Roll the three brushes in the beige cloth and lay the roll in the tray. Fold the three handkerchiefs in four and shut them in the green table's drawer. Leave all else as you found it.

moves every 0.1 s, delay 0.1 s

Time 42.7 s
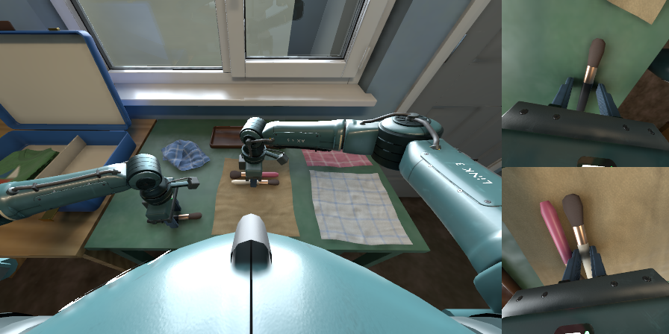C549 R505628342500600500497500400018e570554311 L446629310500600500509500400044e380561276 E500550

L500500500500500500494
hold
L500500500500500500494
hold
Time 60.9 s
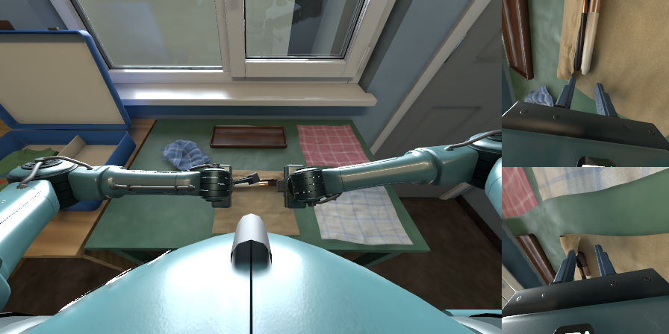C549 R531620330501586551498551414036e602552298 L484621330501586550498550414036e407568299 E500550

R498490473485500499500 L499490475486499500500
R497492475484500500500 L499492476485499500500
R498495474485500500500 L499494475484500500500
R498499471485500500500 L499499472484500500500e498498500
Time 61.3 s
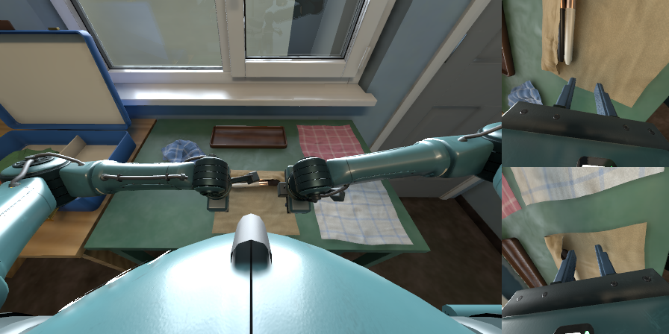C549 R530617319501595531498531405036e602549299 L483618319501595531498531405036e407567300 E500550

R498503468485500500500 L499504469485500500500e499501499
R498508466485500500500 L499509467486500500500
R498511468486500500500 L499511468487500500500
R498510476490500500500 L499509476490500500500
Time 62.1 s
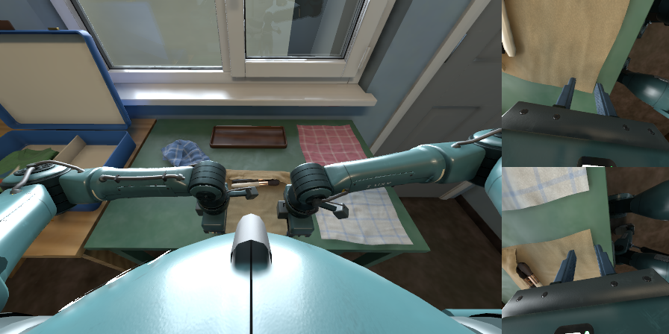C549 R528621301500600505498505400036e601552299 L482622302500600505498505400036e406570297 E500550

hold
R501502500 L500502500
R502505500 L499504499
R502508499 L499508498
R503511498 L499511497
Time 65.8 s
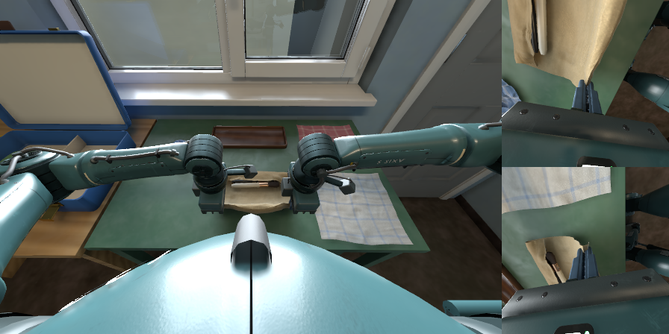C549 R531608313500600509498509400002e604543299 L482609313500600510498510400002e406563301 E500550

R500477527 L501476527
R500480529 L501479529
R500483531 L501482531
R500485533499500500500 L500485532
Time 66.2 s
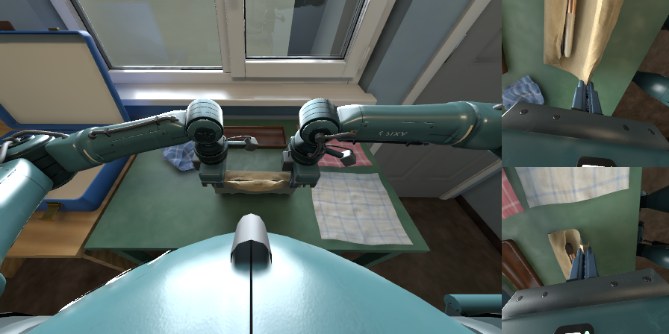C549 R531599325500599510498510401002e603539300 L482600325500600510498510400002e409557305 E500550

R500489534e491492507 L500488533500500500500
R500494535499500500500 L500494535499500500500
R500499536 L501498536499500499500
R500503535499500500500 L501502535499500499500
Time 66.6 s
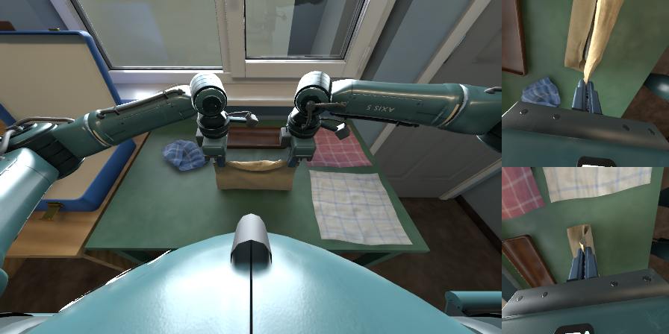C549 R531596339500600508498508400002e598537303 L483597339500600508498508400002e413554307 E500550

R500504535498500500500 L500503535499500500500e513494507
R500506535498500500500 L500505535498500500500e516494508
R500509534498500500500 L501508534498500500500e519496508
R500513533497500500500 L501512533497500500500
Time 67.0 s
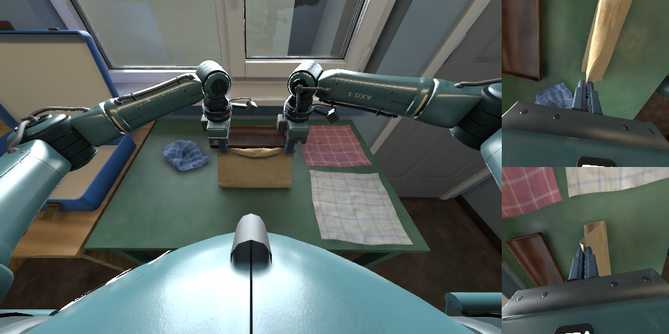C549 R531598354500600504498504400002e591539307 L483599354500600504498504400002e420552310 E500550

R500516531497500500500 L500516531497500500500
R500522527498500500500 L500522528498499500500
R500525523499500500500 L500526523499499500500
R500529518 L500528518
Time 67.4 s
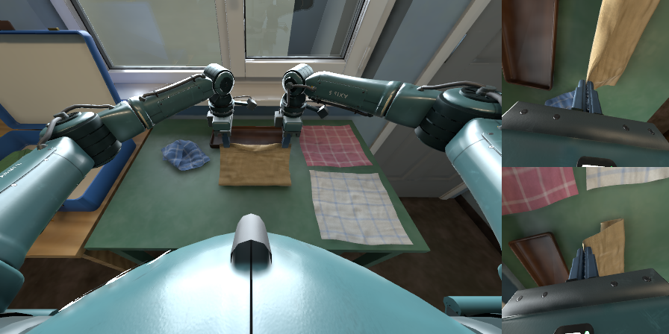C549 R532607365500600500498500400002e581543310 L484608365500600500498500400002e430554312 E500550

R500528513 L500527513
R500522507 L500522508
R500513504 L500513504
L500506501
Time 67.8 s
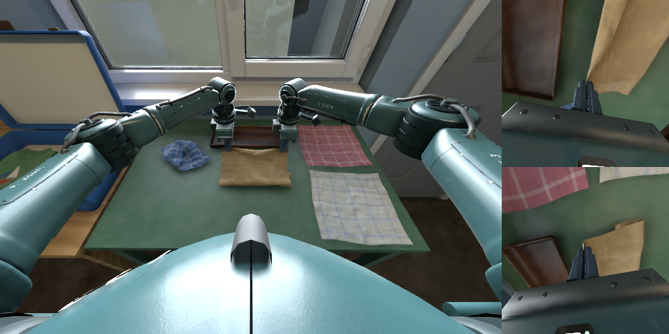C549 R532616369500600500498500400002e577548311 L484617369500600500498500400002e434557312 E500550

hold
R500500500
hold
R500501500 L500501500
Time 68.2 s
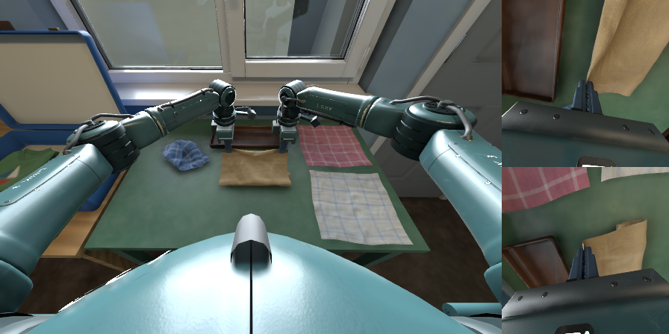C549 R532616369500600500498500400002e577548311 L484617369500600500498500400002e434557312 E500550

R500503501498500500500 L500503502
R500506503497500500500 L500506504499500500500
R500511505496500500500 L500511506497500500500
R500516505495500500500 L500515506497500500500
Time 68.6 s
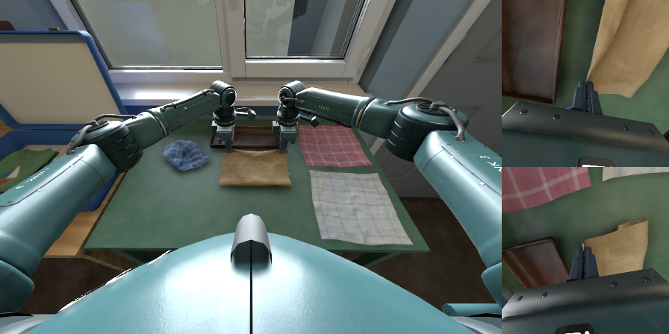C549 R532619371500600496498496400002e573550312 L484620371500600498499498400002e438558313 E500550

R500519504495500500500 L500518504498500500500
R500518502496500500500 L500517503499500500500
R500513501497500500500 L500513502499500500500
R500508501 L500508500
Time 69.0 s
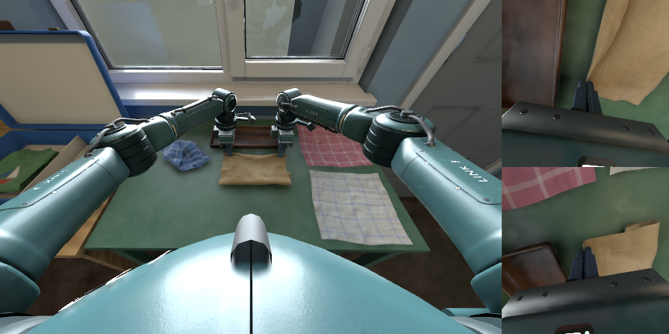C549 R532626372500599490498490401002e565554312 L484627372500600495498495400002e443560312 E500550

L499504500
hold
hold
hold
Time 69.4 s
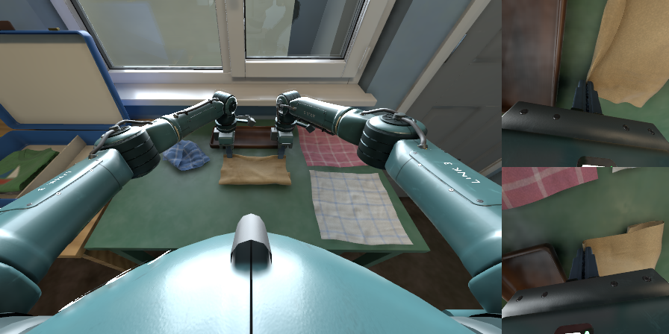C549 R532627372500599490498490401002e564555312 L484628372500600495498495400002e444560312 E500550

R500500500500500500522 L501500500500500500522
hold
L500500500
hold
hold
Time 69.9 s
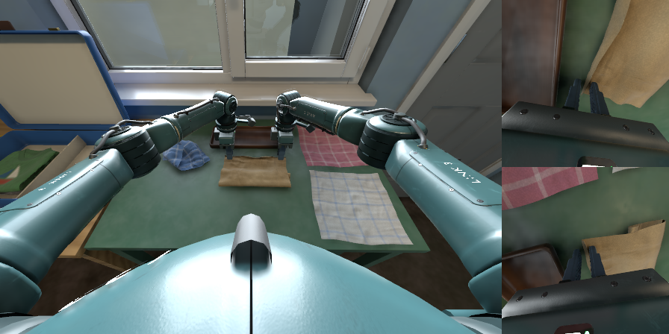C549 R532627372500599490498490401024e564555312 L484628372500600495498495400024e444560312 E500550

hold
hold
hold
R500495501501500500500 L500495501
R500490502502500500500 L500490502501500500500
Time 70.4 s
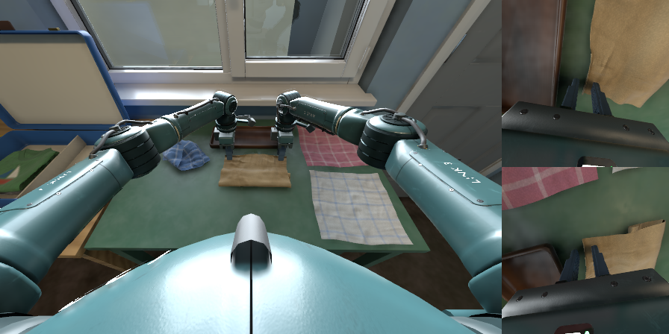C549 R532627372500599490498490401024e564554312 L484628372500600495498495400024e444560312 E500550

R504481503506500500500 L500481502503500500500
R508475501508500500500 L498475500504500500500
R516473499507500500500 L498475498505500500500e477491501
R521476495 L499480496505500500500e479490501
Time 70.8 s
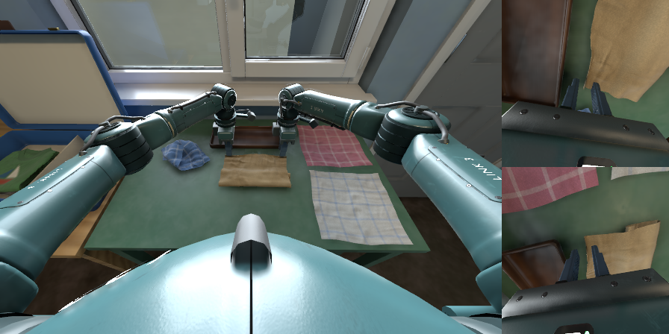C549 R534618372500600498499498400024e576549311 L484619373500600500499500400024e437557313 E500550

R524479491 L500486492504500500500e481495499
R525481487 L501488488503500500500
R526485484 L501491485502500500500
R526488482 L501493484502500500500
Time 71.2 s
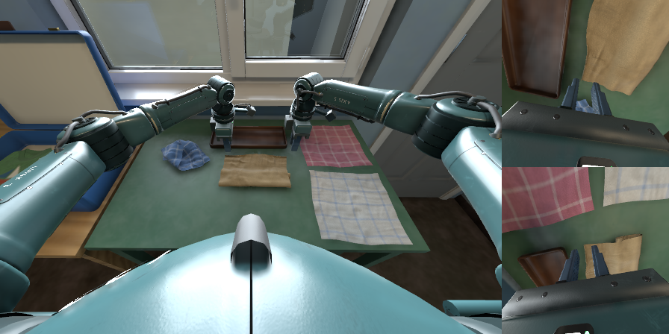C549 R544610368500600500499500400024e589544307 L484613369500600506498506400024e429556312 E500550

R526492481 L501496483502500500500
R524495481 L501498483
R518498485 L500499486
R512499491 L500500491
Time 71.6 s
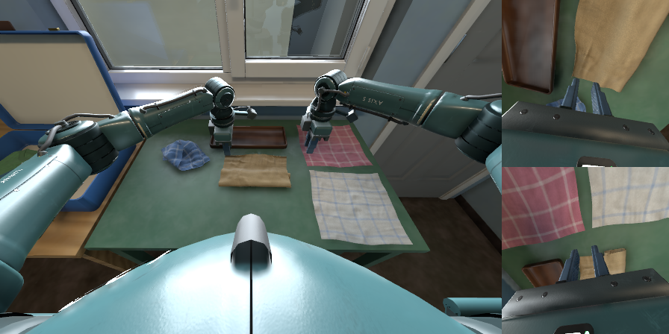C549 R554606360500600500498500400024e601542301 L484611362500600509499509400024e423557310 E500550

R506500496 L500500496500501500500
hold
L500500500500500500500
hold
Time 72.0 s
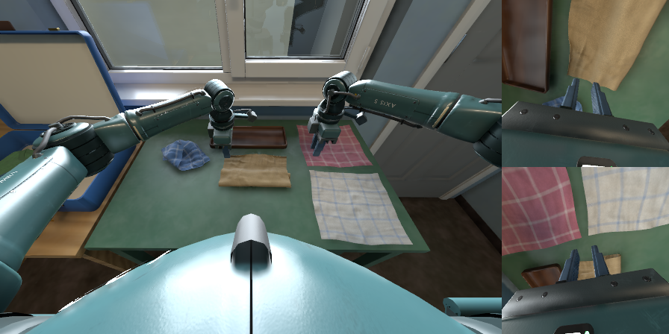C549 R557606359500600500498500400024e602542300 L484611360500600509498509400024e423557310 E500550

hold
L500500500
L499500500 B499499500
L497500500 B499497500
L496500500 B500496500
R500500500 L496500500 B501495500
L495500500 B500495500
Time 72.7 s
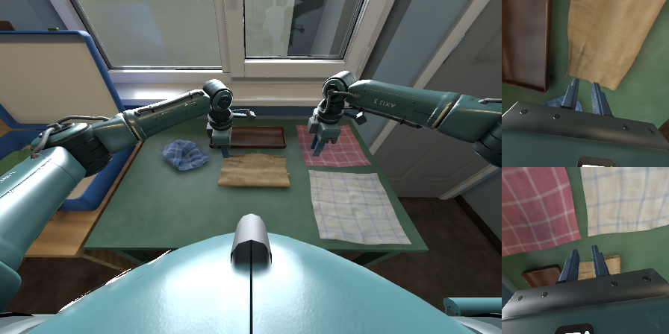C549 R556606359500600500498500400024e602542300 L482611360500600509498509400024e422557310 E500550

L493500500 B500494500
L492500500 B500493500
L492500500 B500492500
L492500500 B500491500
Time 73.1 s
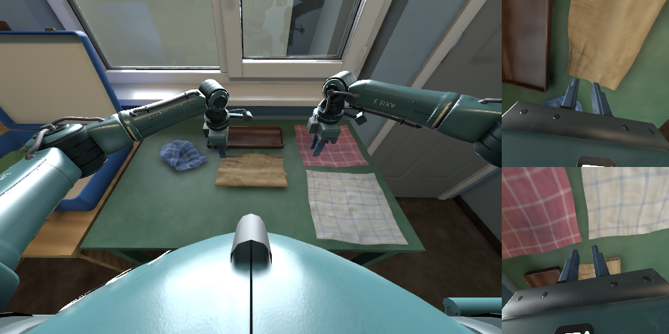C549 R556606359500600500498500400024e603542300 L480611360500600509498509400024e420557309 E500550

L490500500 B500490500
L489500500 B500489500
L488500500 B500488500
L488500500 B500487500
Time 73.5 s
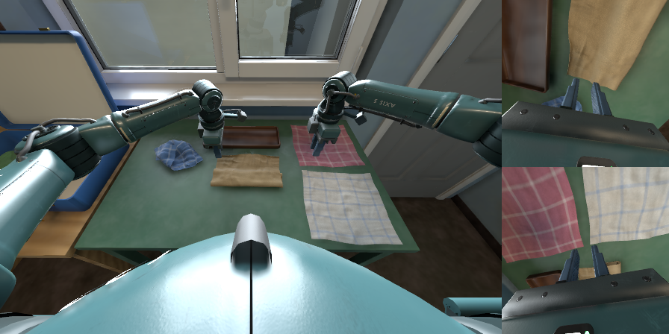C549 R556606359500600500498500400024e603542300 L476611360500600509498509400024e416557308 E500550

L487500500 B500487500
L487500499 B500487499
L485500499 B500486499
L485500500 B500485500
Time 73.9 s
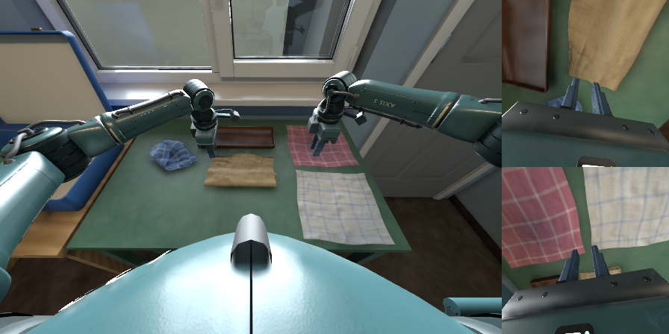C549 R556606359500600500498500400024e603542300 L470611360500600509498509400024e412557306 E500550

L484500500 B500484500
L484500500 B500484500
L484500499 B500484500
L484500500 B500483500
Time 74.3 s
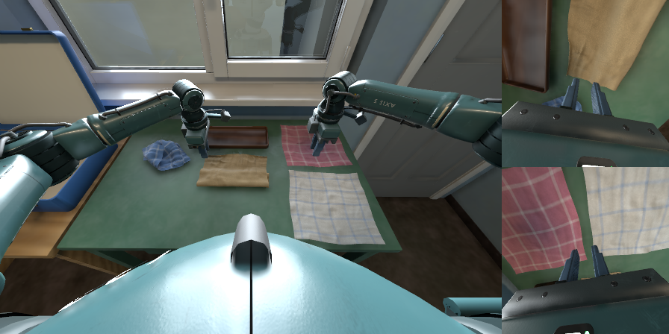C549 R556606359500600500498500400024e603542300 L463611360500600509498509400024e408557304 E500550

L483500500 B500483500
L483500500e488496494 B500482500
L482500500e488495494 B500482500
L482500500 B500482500
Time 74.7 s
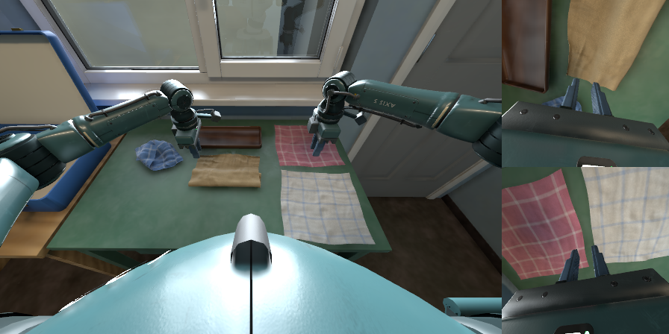C549 R556606359500600500498500400024e603542300 L456611361500600509498509400024e403555301 E500550

L482500499 B500483500
L482500499 B500483500
L482500500 B500482500
L482500500 B500482500
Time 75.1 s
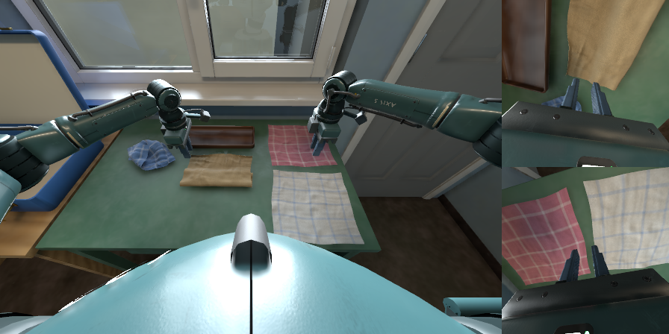C549 R556606359500600500498500400024e603542300 L448611360500600509498509400024e399555298 E500550

L483500500 B500482500
L483500500 B500483500
L483500500500500499500 B500483500
L483500500 B500483500
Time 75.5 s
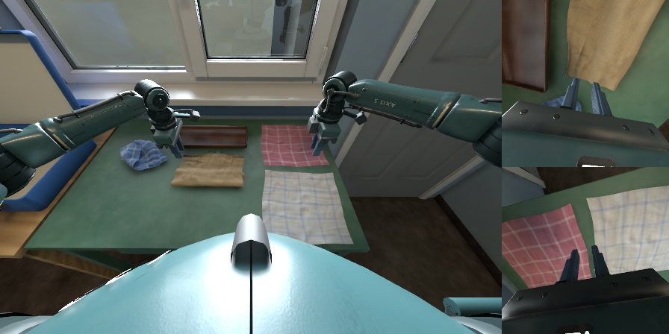C549 R556606359500600500498500400024e603542300 L441611361500600509498509400024e395554295 E500550

L483500500 B500483500
L484500500 B500484499
L484500500 B500484499
L485500499 B500485500
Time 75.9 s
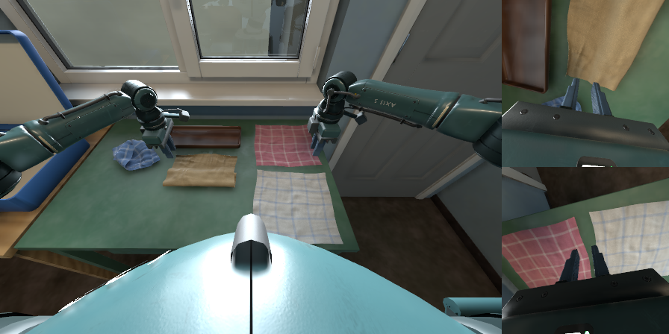C549 R556606359500600500498500400024e603542300 L434611361501600509498509400024e392554293 E500550

L485500499 B500485500
L487500500 B500486500
L487500500 B500487500
L488500500 B500488500
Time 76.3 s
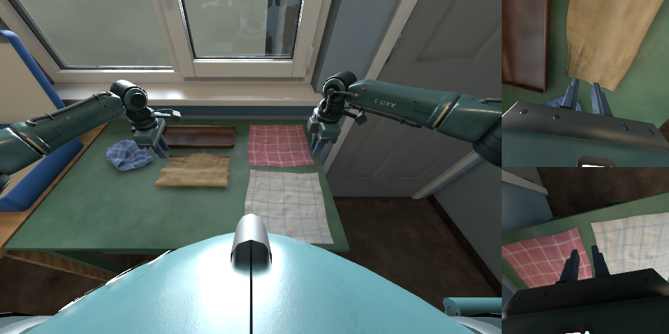C549 R556606359500600500498500400024e603542300 L428611361500600509498509400024e389554291 E500550

L488500500 B500488500
L489500500 B500489500
L490500500 B500490500
L490500500 B500491500
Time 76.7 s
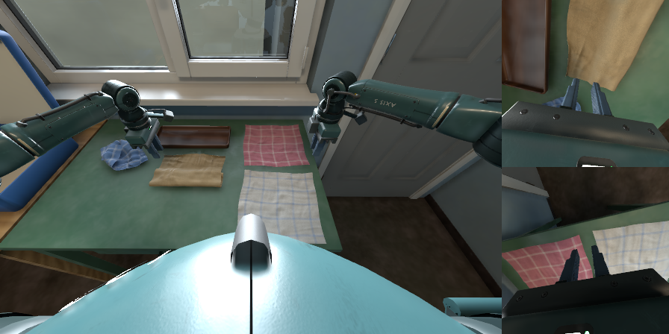C549 R556606359500600500498500400024e602542300 L423611361500600509498509400024e387553289 E500550

L491500500 B500491500
L493500500 B500492500
L494500500 B500493500
L494500500 B500495500
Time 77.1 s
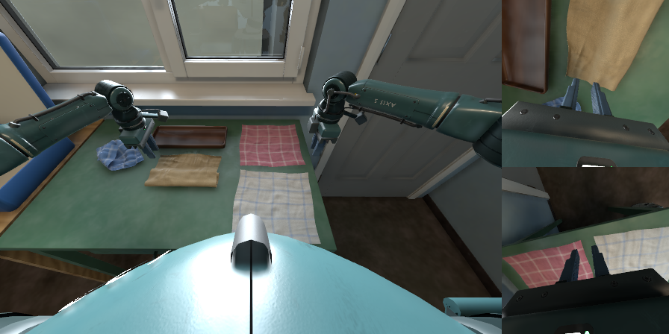C549 R556606359500600500498500400024e602542300 L420611361500600509498509400024e386553288 E500550

L495500500 B500496500
L496500500 B500497500
B500497500
L499500500
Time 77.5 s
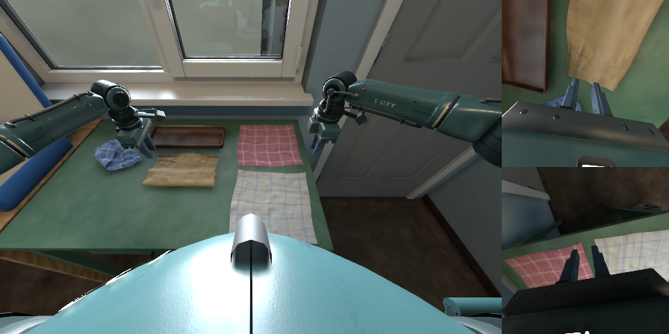C549 R556606359500600500498500400024e602542300 L418611361500600509498509400024e386553288 E500550

hold
hold
L506501496499500500540
L514503491499500500540
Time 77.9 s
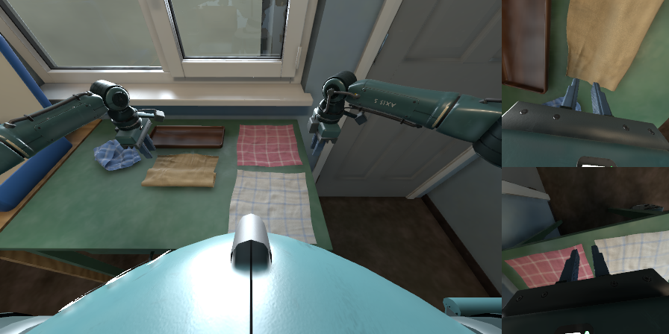C549 R556606359500600500498500400024e602542300 L418611361500600509498509400024e386553287 E500550

L526505484497500500540
L534507478496500500540
L539508475495500500540
L538508475496500500540
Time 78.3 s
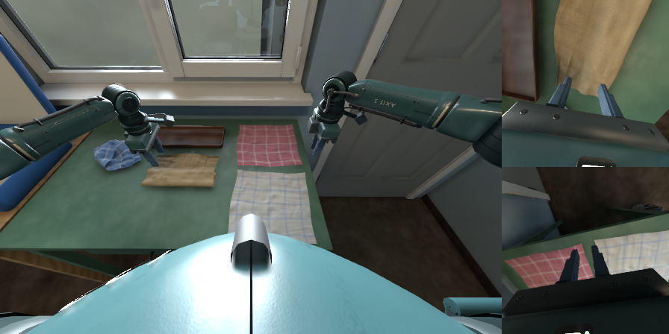C549 R556606359500600500498500400024e602542300 L429613353500600505498505400059e387555288 E500550

L530506480497500500500
L519504488498500500500
L509502495
L504501498499500500500
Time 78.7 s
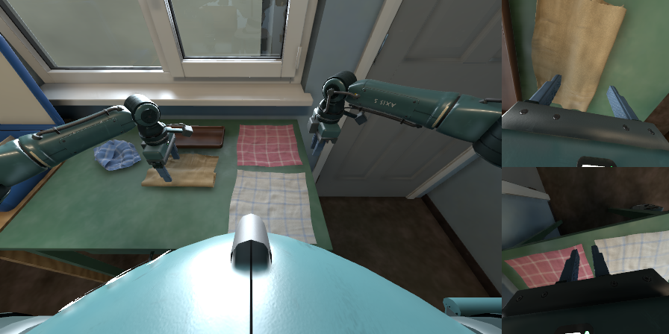C549 R556606359500600500498500400024e602542300 L440615346500600501498501400094e389557290 E500550

hold
hold
L499503501
L499507501
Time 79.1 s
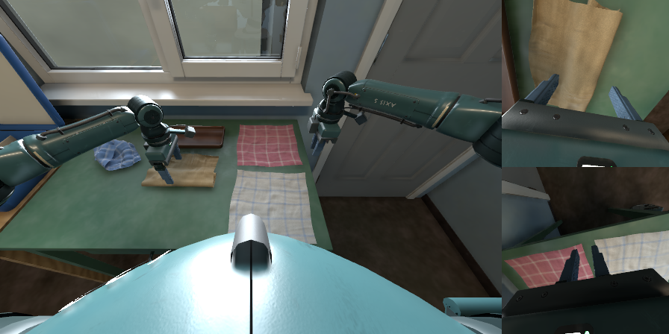C549 R556606359500600500498500400024e602542300 L440615346500600500498500400095e389557290 E500550

L500514501501500500500
L500519501502500500500
L500522501502500500500
L500522501502500500500
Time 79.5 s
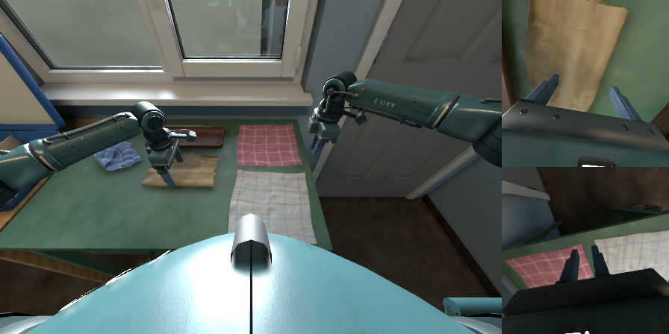C549 R556606359500600500498500400024e602542300 L440621346500600502498502400095e390560289 E500550

L500517501
L500511501501500500500
hold
L500501500
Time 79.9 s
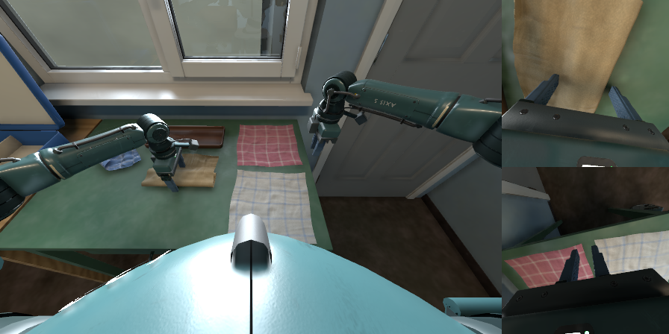C549 R556606359500600500498500400024e602542300 L441628347500600503499503400095e390562289 E500550

L500500500
hold
L500500500500500500495
hold
hold
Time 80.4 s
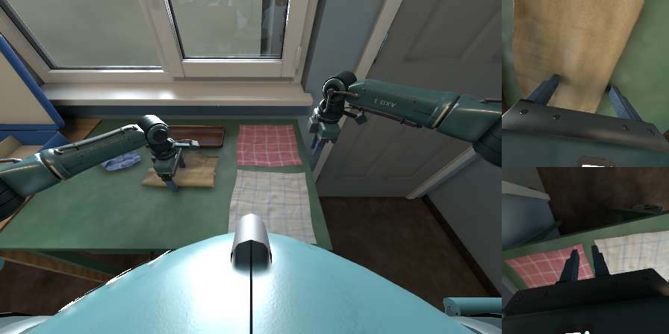C549 R556606359500600500498500400024e602542300 L441628347500600504499504400090e390562289 E500550

L500500500500500500495
hold
L500500500500500500495
hold
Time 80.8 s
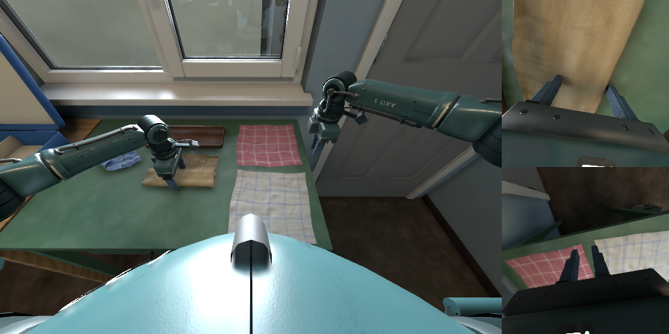C549 R556606359500600500498500400024e602542300 L441628347500600504499504400080e390562289 E500550

L500500500500500500495
hold
L500500500500500500495
hold
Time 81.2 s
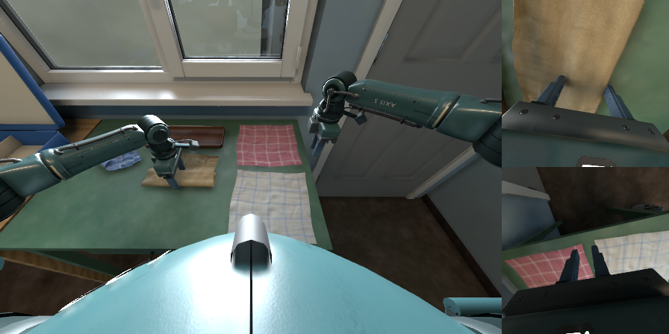C549 R556606359500600500498500400024e602542300 L441628347500600504499504400070e390562289 E500550

L500500500500500500495
hold
L500500500500500500495
hold
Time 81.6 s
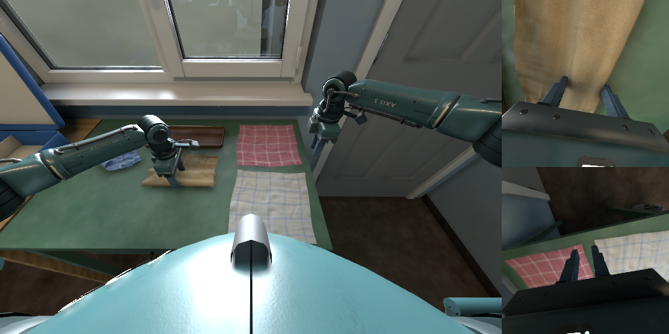C549 R556606359500600500498500400024e602542300 L441628347500600503499503400060e390562289 E500550

L500500500500500500495
hold
L500500500500500500495
hold
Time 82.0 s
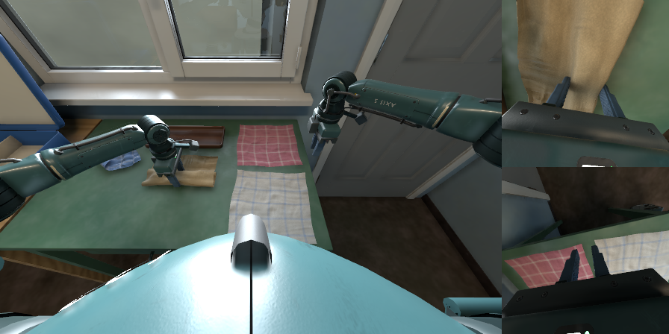C549 R556606359500600500498500400024e602542300 L441628347500600504499504400050e390562289 E500550

L500500500500500500495
hold
L500500500500500500495
hold
